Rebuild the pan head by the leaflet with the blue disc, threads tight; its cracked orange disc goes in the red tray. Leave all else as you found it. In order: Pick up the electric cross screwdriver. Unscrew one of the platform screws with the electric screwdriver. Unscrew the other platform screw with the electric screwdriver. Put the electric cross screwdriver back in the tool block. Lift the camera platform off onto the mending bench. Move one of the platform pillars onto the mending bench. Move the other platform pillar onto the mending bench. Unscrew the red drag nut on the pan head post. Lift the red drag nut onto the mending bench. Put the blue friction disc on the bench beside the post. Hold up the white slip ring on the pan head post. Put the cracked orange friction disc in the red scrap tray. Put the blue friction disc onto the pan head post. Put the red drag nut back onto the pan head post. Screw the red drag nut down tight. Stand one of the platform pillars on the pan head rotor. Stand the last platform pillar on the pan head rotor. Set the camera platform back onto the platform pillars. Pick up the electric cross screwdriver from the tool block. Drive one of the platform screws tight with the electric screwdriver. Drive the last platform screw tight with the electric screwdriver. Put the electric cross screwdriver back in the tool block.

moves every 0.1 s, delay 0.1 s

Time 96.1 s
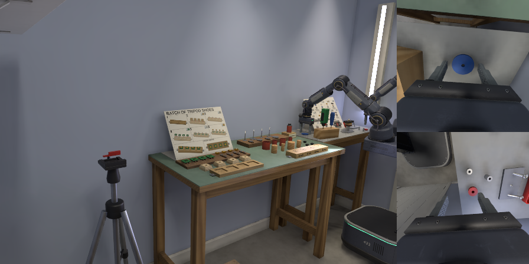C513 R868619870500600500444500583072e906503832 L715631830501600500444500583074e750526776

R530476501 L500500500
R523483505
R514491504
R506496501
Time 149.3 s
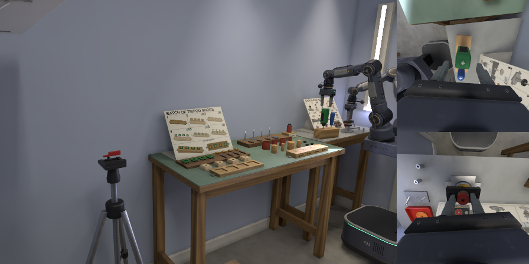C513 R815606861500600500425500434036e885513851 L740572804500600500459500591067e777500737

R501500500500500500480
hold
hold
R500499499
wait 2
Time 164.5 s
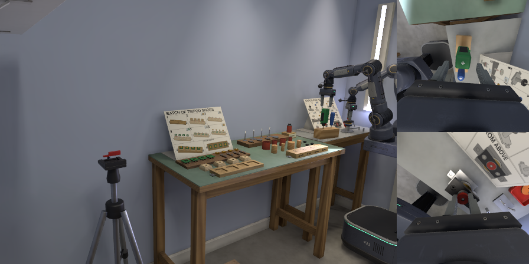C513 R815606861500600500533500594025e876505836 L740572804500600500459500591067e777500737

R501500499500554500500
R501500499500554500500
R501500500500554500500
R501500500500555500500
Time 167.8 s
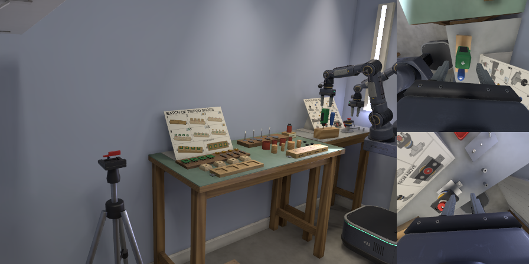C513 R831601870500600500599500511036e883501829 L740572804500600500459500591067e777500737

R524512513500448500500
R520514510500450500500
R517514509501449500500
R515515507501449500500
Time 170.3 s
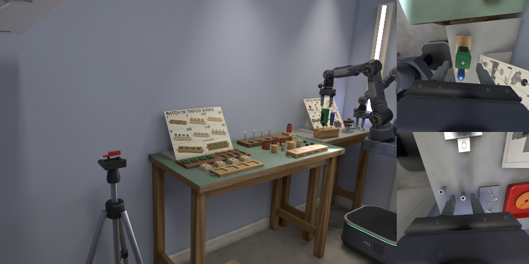C513 R850628881500600500444500583036e891511849 L740572804500600500459500591067e777500737

hold
hold
hold
R500499499500500500464
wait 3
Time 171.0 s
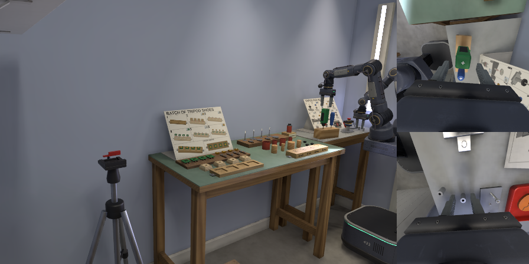C513 R850629881500600500444500583036e890512849 L740572804500600500459500591067e777500737

hold
hold
hold
hold
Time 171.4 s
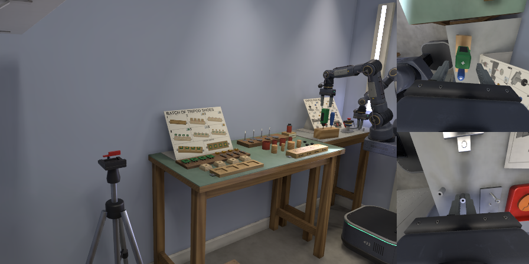C513 R850629881500600500444500583012e890512849 L740572804500600500459500591067e777500737

R501493500
R501481500
R497469498
R492462493
R483456489
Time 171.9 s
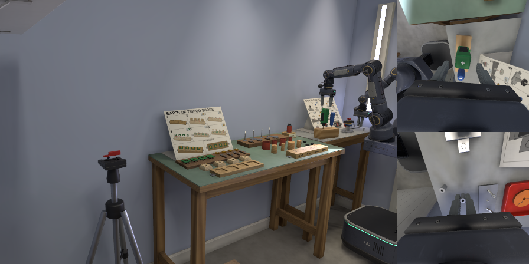C513 R849621881500600500444500583012e894508843 L740572804500600500459500591067e777500737

R474450484
R464454478
R456464473
R449476468
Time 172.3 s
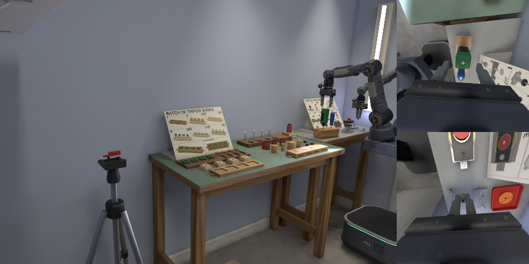C513 R837602873500600500444500583012e893504837 L740572804500600500459500591067e777500737

R445487466500499500500
R447495467
R453499471
R467506479
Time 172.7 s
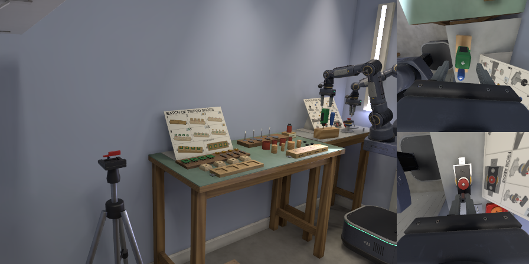C513 R818597862501600500443500582012e884504837 L740572804500600500459500591067e777500737

R483514489e481504501
R495515496
hold
hold
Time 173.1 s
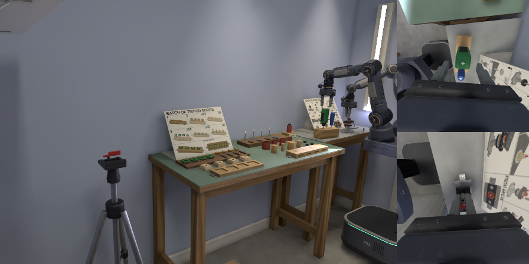C513 R808602856500600500443500582012e875506838 L740572804500600500459500591067e777500737

hold
R501500499
hold
hold
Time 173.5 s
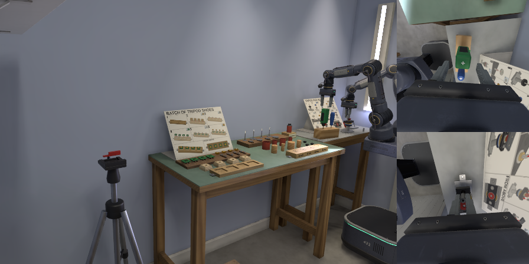C513 R808602856500600500443500583012e875506838 L740572804500600500459500591067e777500737

hold
R500503500504500495500
R500507500508500489500
R499508499509500488500
R499507499508500490500
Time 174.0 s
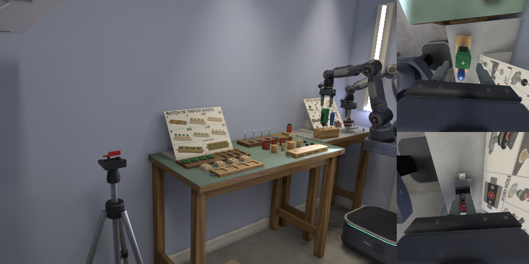C513 R808604856510599507444500583012e868507837 L740572804500600500459500591067e777500737

R499505498505500494500
R499503498
R499501498
R499500498499500501500
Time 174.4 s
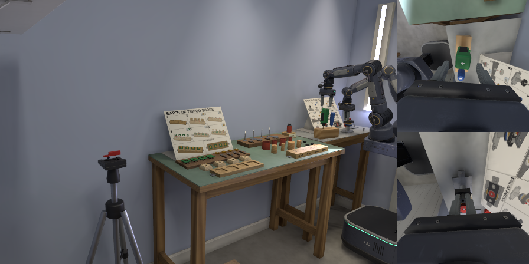C513 R807606856517598513444499583012e864508836 L739572804500600500459500591067e777500737

R500500498496500505500
R502500499493500510500
R502500500491500513500
R503500500492500512500
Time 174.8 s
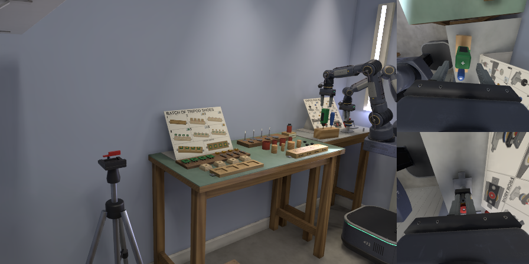C513 R807606856509599506444500583012e870507838 L740572804500600500459500591067e777500737

R502500500495500507500
hold
hold
R501500500500500500524
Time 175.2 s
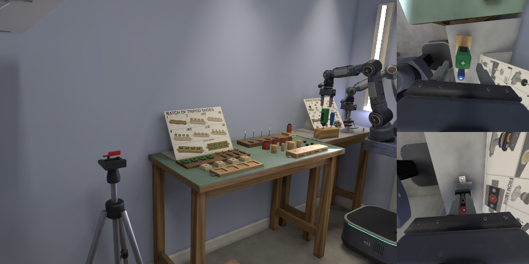C513 R808606856500600500444500583012e873507839 L740572804500600500459500591067e777500737

hold
hold
hold
hold
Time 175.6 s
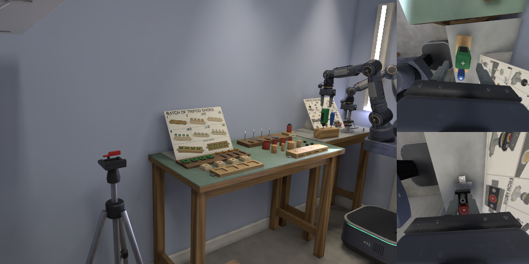C513 R808606856500600500444500583035e873507840 L740572804500600500459500591067e777500737

hold
R501497499
R502489499
R504481500
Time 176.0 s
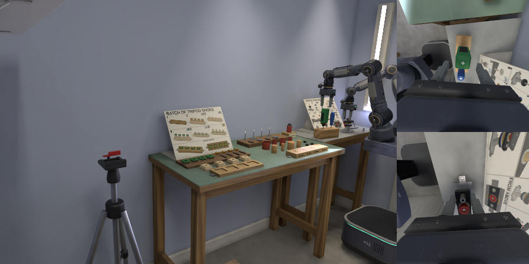C513 R808606856500600500444500583036e873507839 L740572804500600500459500591067e777500737

R514476503
R527476507
R541487510
R549502512
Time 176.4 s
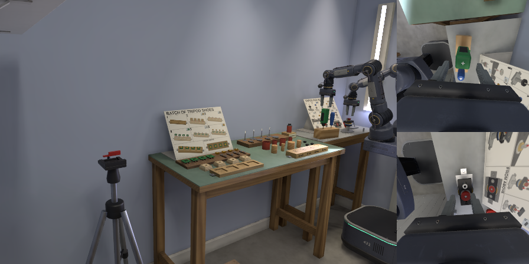C513 R818596859500600500444500583036e885503835 L740572804500600500459500591067e777500737

R550519513
R547530512
R544536511
R541537510
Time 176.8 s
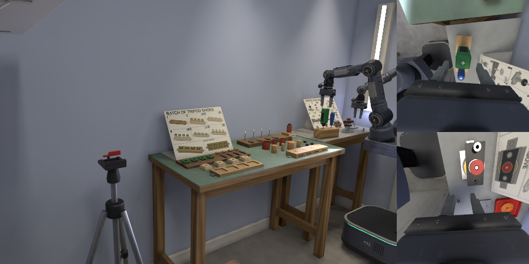C513 R837607864500600500444500583036e894503835 L740572804500600500459500591067e777500737

R537535509
R533531507500501500500
R524522505
R517514503
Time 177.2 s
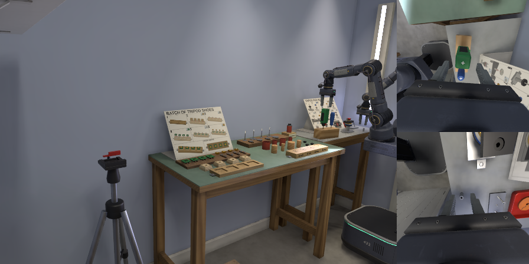C513 R850620867500600499445500583036e896505838 L740572804500600500459500591067e777500737

R508506501
hold
hold
hold
hold
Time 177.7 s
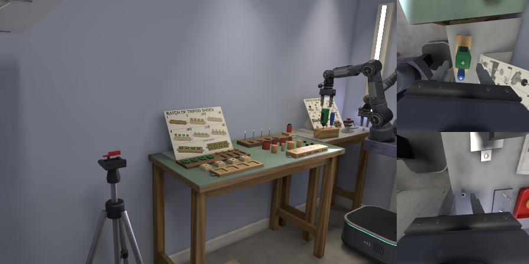C513 R852622868500600500444500583036e896505839 L740572804500600500459500591067e777500737

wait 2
R500509500
R500517500
R501518500
R501512499
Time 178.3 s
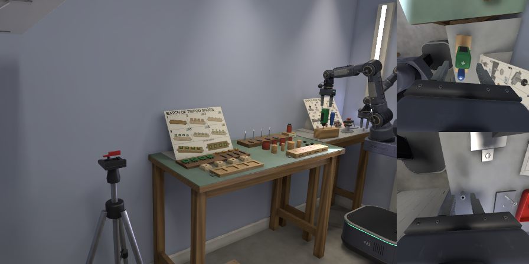C513 R852627868500600500445500583036e893507842 L740572804500600500459500591067e777500737

R501507499
hold
hold
hold
R500499499501500500464
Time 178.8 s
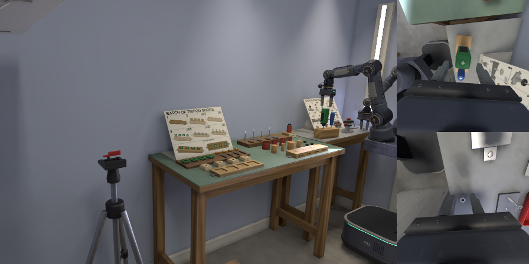C513 R852629868500600500445500583036e892508843 L740572804500600500459500591067e777500737

hold
hold
hold
hold
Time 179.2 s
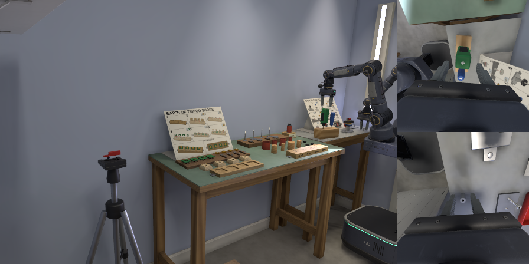C513 R852629868500600501445500583026e892508843 L740572804500600500459500591067e777500737

hold
hold
hold
R501494499
R501483499
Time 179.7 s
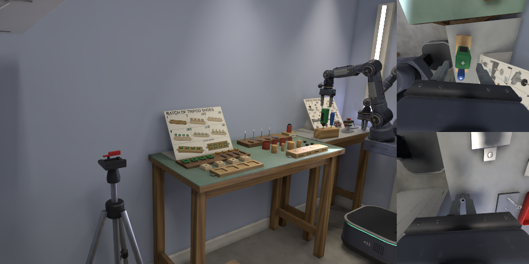C513 R852629868500600500445500583012e892507843 L740572804500600500459500591067e777500737

R497473499
R491466499
R480462498
R468460497499499500500
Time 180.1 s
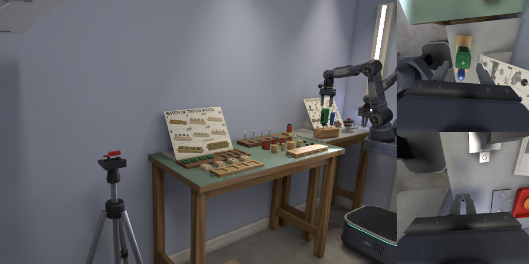C513 R850617868500600501445499583012e897504836 L740572804500600500459500591067e777500737

R462465496
R461473496500499500500
R464483496
R465488497
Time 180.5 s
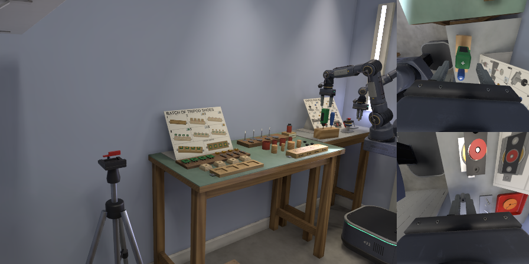C513 R834605867500600500444500583012e892503836 L740572804500600500459500591067e777500737

R470492497
R475495497
R483498498
hold
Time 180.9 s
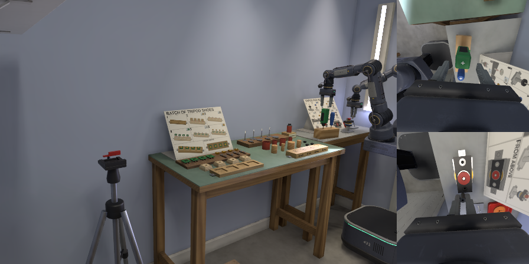C513 R822602866500600500444500583012e885505838 L740572804500600500459500591067e777500737

hold
R501499499
R501499499
R501499499500499500500
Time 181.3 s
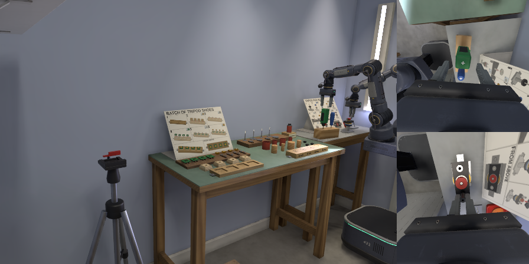C513 R821602865500600500444500583012e885505838 L740572804500600500459500591067e777500737

hold
hold
R500504499496500506500
R499508499492500511500
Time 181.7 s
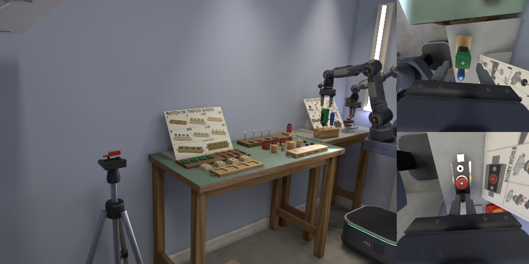C513 R821602865498600498443500582012e885505839 L740572804500600500459500591067e777500737

R500509500491501513500
R501507500493500511500
R502504500496500506500
R503502501
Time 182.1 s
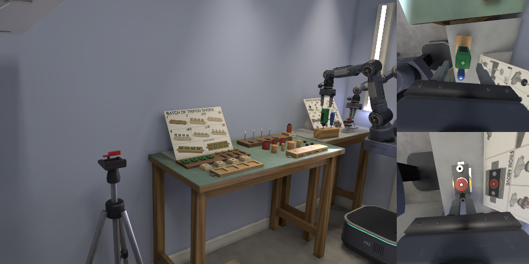C513 R821605866483598488443500582012e890507842 L740572804500600500459500591067e777500737

R503501501
R503501501
R501501500504500496500
R500500499507500491500
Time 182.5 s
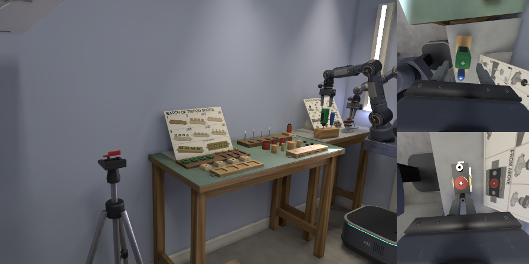C513 R822606866485598490443500582012e890507842 L740572804500600500459500591067e777500737

R499501498508500488500
R499501498508500489500
R499500498506500493500
hold
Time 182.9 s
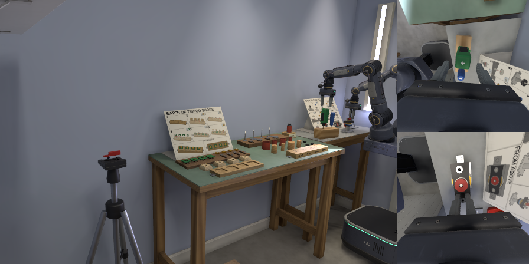C513 R821606865499600500443499582012e883506840 L740572804500600500459500591067e777500737

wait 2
R501500499500500500540
R501500499500500500540
R501500499500500500540
R501500499500500500540
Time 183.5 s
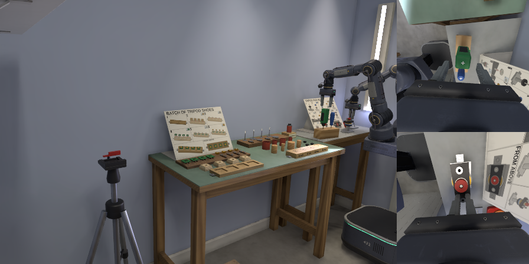C513 R821606865500600501443499582012e883506840 L740572804500600500459500591067e777500737

R500500499500500500540
R500499499500500500540
R500499500500500500540
R501499500500500500540
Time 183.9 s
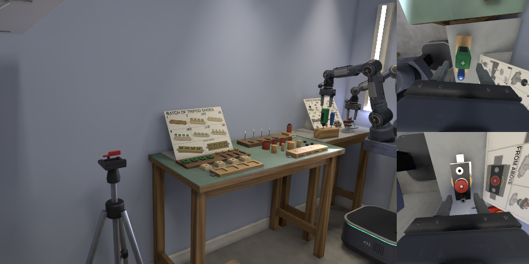C513 R821606865500600501443499582052e883506840 L740572804500600500459500591067e777500737

R501499499500500500540
R501499499500500500531
hold
hold
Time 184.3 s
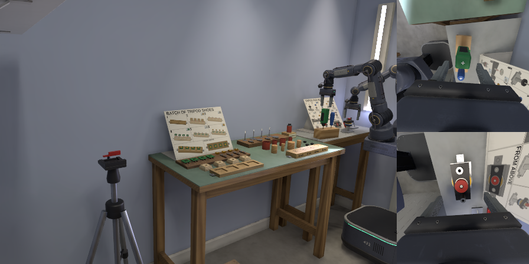C513 R821606865500600500443500582110e883506840 L740572804500600500459500591067e777500737

R501495500
R502485500
R504481503500504500500
R508486509500511500500
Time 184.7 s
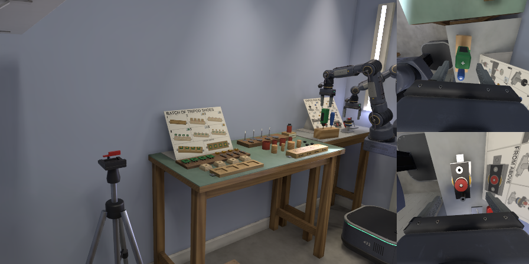C513 R821602866500600500443500582110e885505838 L740572804500600500459500591067e777500737

R513494516500520500500
R517500522500527500500
R520504527500531500500
R522507530500532500500
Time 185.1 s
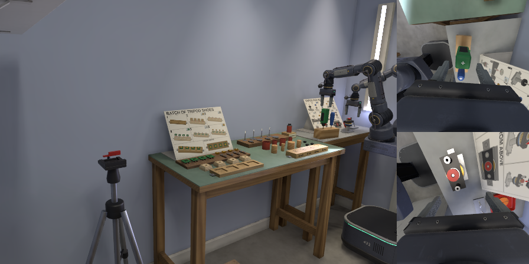C513 R826600872500600500466500594110e886505838 L740572804500600500459500591067e777500737

R522510529500533500500
R520512526500533500500
R518514523500532500500
R517515522501532500500
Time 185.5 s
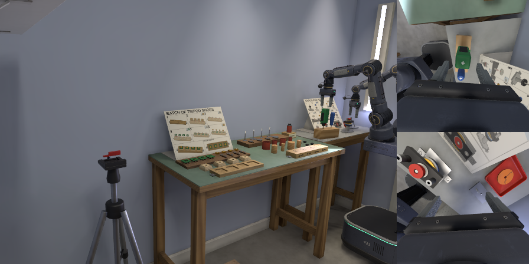C513 R835605885500600500518500598110e886507841 L740572804500600500459500591067e777500737

R516515520501532500500
R516517520500532500500
R515518519500531500500
R515518519500529500500
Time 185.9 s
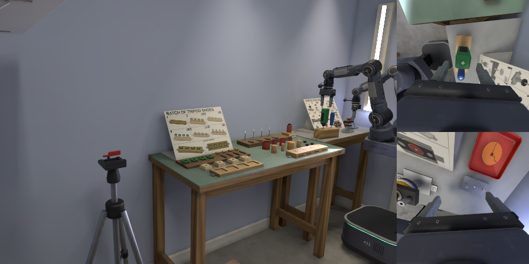C513 R841612894500600500560500580110e883509845 L740572804500600500459500591067e777500737

R512514515500523500500
R509510511501517500500
R505505505501509500500
hold
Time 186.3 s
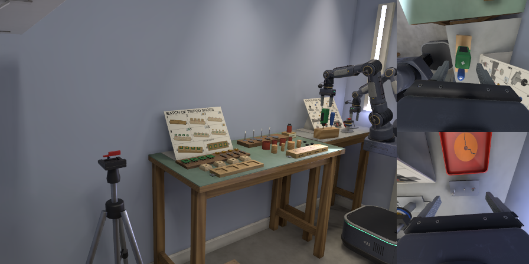C513 R845617899500600500580500560110e881511848 L740572804500600500459500591067e777500737

hold
R500499500500500500500
hold
hold
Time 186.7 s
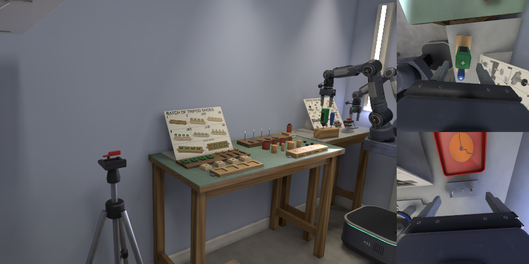C513 R846618900500600500582500557110e881512848 L740572804500600500459500591067e777500737

hold
hold
R501510499
R501522499
R501530499
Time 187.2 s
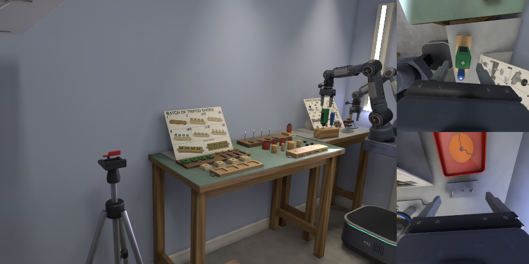C513 R846620900500600500582500557110e880513850 L740572804500600500459500591067e777500737

R501529500
R501522500
R501514499
R500506499
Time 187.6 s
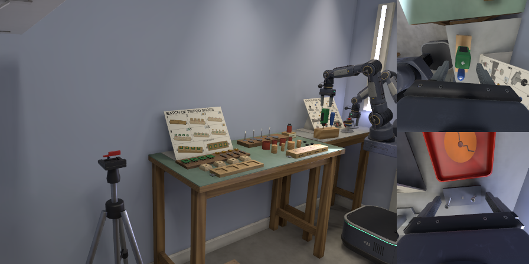C513 R846631900501600500582500557110e877517854 L740572804500600500459500591067e777500737

hold
hold
R501499499
R501499499500500500470
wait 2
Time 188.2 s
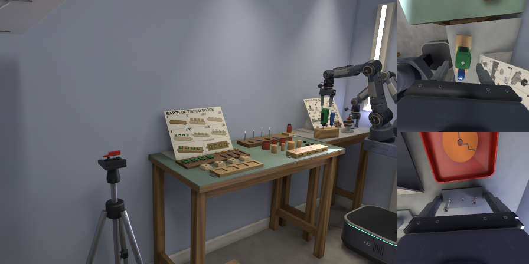C513 R846632900500600500582500557110e877518854 L740572804500600500459500591067e777500737

hold
hold
hold
R500498499
